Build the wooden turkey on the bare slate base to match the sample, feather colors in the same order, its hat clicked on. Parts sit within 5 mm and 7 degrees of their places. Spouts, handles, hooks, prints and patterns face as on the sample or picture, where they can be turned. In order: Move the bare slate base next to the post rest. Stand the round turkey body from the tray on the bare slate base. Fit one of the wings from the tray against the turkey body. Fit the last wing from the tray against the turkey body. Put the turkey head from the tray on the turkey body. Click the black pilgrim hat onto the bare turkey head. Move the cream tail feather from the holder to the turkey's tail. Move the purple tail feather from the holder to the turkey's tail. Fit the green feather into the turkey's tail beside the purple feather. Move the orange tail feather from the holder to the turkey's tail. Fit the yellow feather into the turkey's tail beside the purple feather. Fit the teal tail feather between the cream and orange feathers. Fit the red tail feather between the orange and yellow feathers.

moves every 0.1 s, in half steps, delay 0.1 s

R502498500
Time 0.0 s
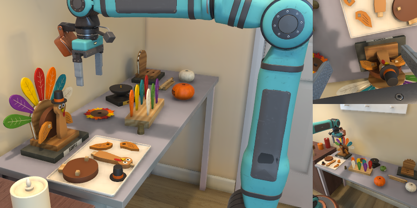C522 R448581497500600500468500405110

B500497500
B499487500
R502498500 B498474500
B498461500
B497450500
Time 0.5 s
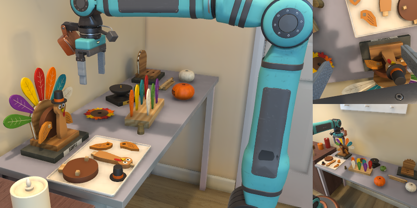C522 R450581503500600500468500405110

B497441500
B496435500
B496432500
B496432500
B496434500
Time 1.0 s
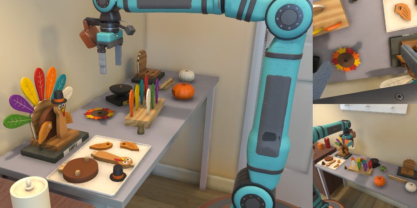C522 R462581532500600500468500405110

B496439500
B497447500
B498457500
B498469500
B499482500
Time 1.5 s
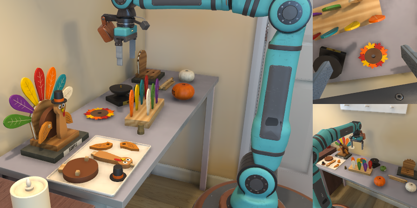C522 R473581559500600500468500405110

hold
hold
hold
hold
hold
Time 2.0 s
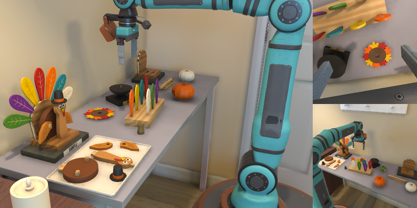C522 R473581560500600500468500405110

R503500512502504500500
R503500528506512501500
R502502559512522503500
R503504589518532504460
R504506619522542506460
R504506641523548506460
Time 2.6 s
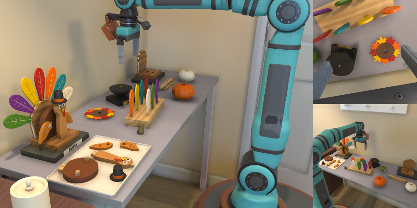C522 R473582569499600506457505410100

R505504653525552509460
R505504657525552509470
R506504659525552509500
R506506659525550509500
R506506659525550510500
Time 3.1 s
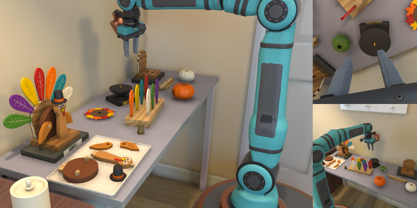C522 R474583599499598522429515432040

R506506659525550510500
R507506657525550512500
R507508657525550512500
R509508658527550513500
R509510658527550513500
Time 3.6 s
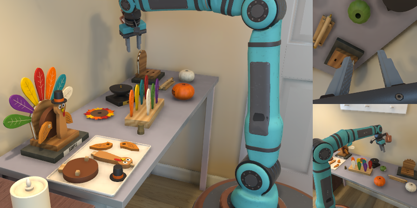C522 R475585630502593537409517462040

R509510658527550513500
R511512658527550513500
R513516656527550513500
R513522654529552513500
R513528650531552515500
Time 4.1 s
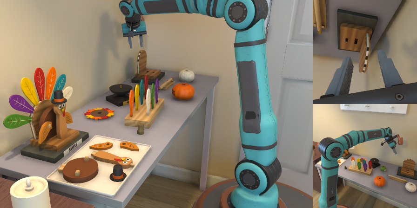C522 R476588658508587549401513494040

R514534642531550515500
R517538616527542513500
R516538586521532510500
R513530554
R507520529
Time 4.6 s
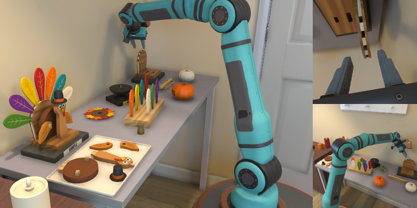C522 R479595684518579559404502526040

R505510513504502500500
hold
hold
hold
hold
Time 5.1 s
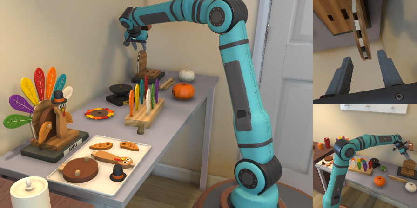C522 R480598688519577561405500530040

hold
hold
R502494496
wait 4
R503508506
R505520515500502500500
R510534525
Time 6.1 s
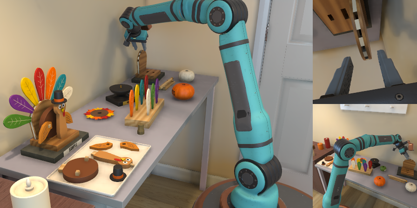C522 R480598689519577561405500530040

R511540531
R511538529
R510532525
R506524519
R507514513
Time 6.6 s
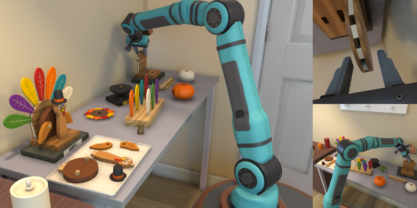C522 R482606695520577561405500531040

R505506507
hold
R502498498
R500498498500500500460
hold
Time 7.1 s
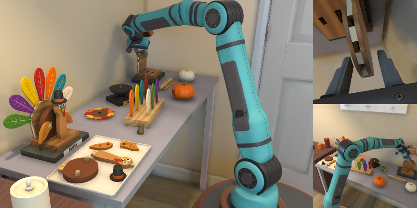C522 R483608696520577561405500531040

hold
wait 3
R502492496
R502484496
R502470496
R503454492502498496500
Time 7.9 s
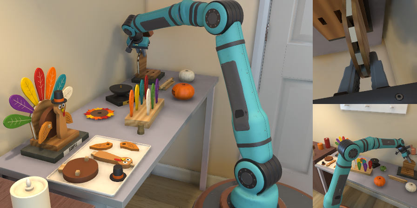C522 R483607696519577561405500531016

R504436476507494489500
R503426452512490481500
R503436428512492481500
R503454408508496485500
R504482398502504496500
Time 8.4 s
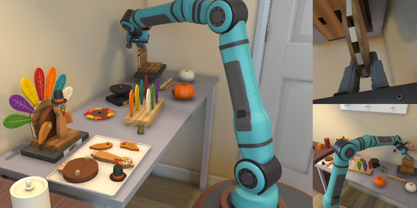C522 R483597689523572566404506527016

R502504398497512506500
R503526412493518513500
R501542430490520515500
R500542456493516511500
R500538476
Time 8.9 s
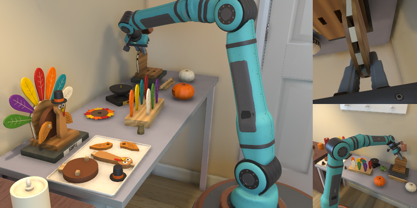C522 R483601672524576561406501535016

R501526490
R503520494
R502512496
R500506496
R500500496498500498500
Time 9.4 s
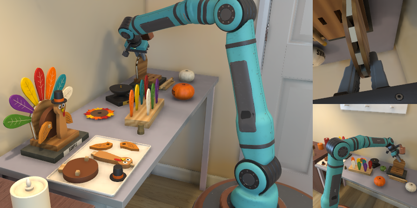C522 R483607670524576560407500538016

hold
hold
hold
hold
R502502500500500500520
hold
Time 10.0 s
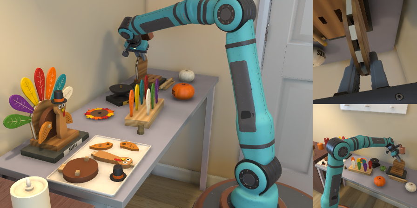C522 R483607670524577559407500538016

R502502500
hold
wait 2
R499490494
R497482488
R492468475
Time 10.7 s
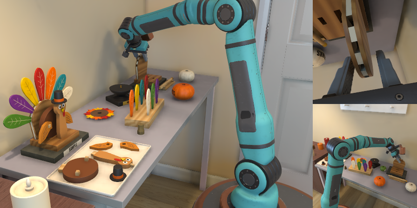C522 R483607670524577559407500538036

R488456463500498500500
R482444440498486500500
R478440415496472500540
R477446389496454498540
R477458369496442498540
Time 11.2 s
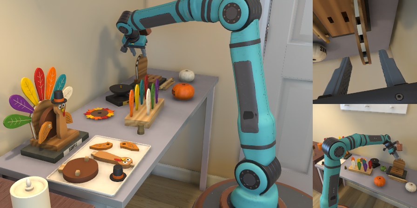C522 R480599660520577560405501530055

R478474357496432496540
R478484351496430496524
R481492347499428494500
R481496345500430496500
R483500344502432496500
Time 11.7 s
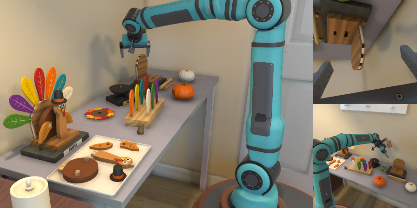C522 R475594630492578562402505481108

R483502344502434496500
R485506344502436496500
R485508344502438498500
R485510344502440500500
R485510344502442500500
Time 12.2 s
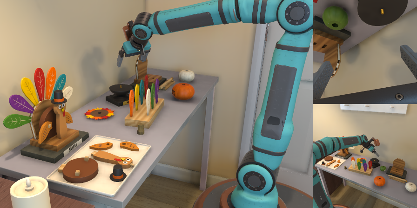C522 R472596599468577555419509442108

R487512344502444502500
R487514344502448502500
R489516342500450504500
R487516342500454504500
R487516342498456504500
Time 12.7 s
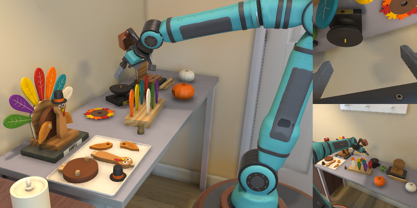C522 R469598569450575542444509418108

R489518342497458506500
R489518344495462506500
R489520342495464508500
R489520342495468508500
R489524342493470507500
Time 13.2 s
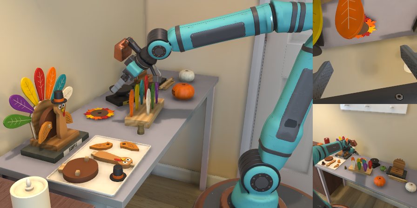C522 R466602538438574527467507406108

R489524344493472507500
R489524344493474507500
R489524346493478505500
R487526344493482505500
R487528346494486503500
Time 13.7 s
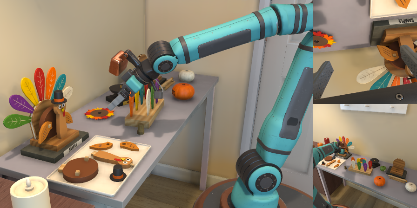C522 R464606511432572515481503402108

R487530346494490503500
R487532348
R485534350
R482536352
R478540355
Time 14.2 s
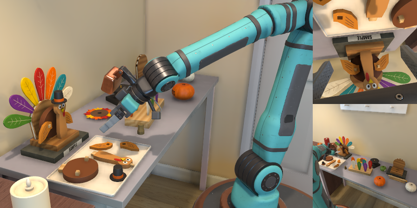C522 R461613479430571510486500401108

R474544359
R469548368
R464550400
R462544434
R469534469
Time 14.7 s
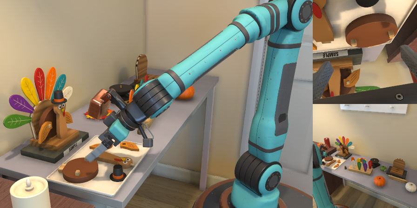C522 R455622457430571510486500401108

R479522488
R490510499
hold
hold
hold
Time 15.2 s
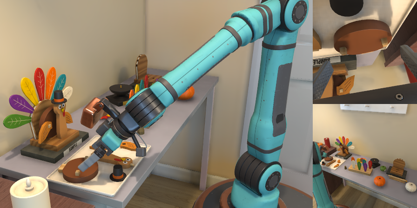C522 R451626454430571509486500401108

hold
hold
R502498502
R502498504
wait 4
R496504502
R490512501
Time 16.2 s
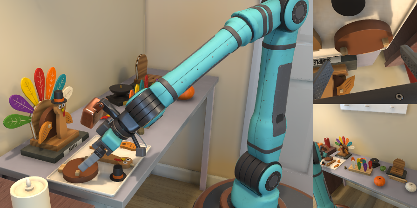C522 R451626455430571509486500401108

R482520502
R478524504
R477522506
R480520504
R483516504
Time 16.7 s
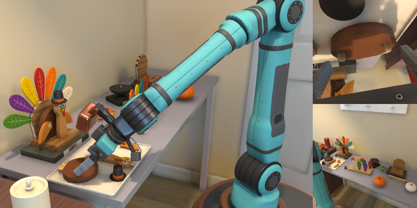C522 R447630455430571509486500401108

R490510503
hold
hold
hold
R502498500500500500460
R502498500500500500460
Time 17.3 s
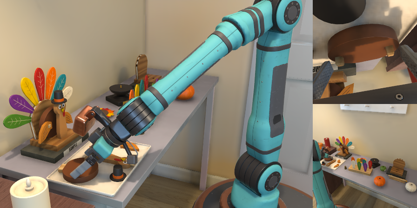C522 R445633455430571510486500401107

R502498500500500500460
R502498502500500500490
R502498502500500500490
R502498502500500500490
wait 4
R502492500
R502484500
